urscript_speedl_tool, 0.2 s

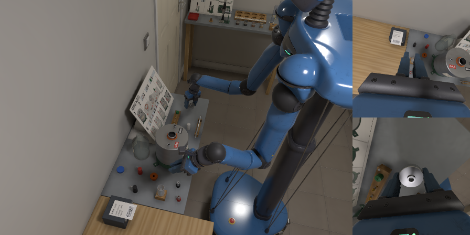R 122 1297 1333, -10 99 2, 87 8 49, 57. L 10 993 642, -69 71 15, 21 0 98, 15. Base. Camera 1355, 2 73 68, 100 -2 0

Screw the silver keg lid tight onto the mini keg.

speedl(in_tool([-0.091, -0.150, -0.184, 0.63, 0.44, -0.33]), a=5) # right
rq_move(128) # right
speedl(in_tool([0.000, 0.000, 0.000, 0.00, 0.00, 0.00]), a=5) # left
rq_move(216) # left
set_base([0.000, 0.000, 0.00])
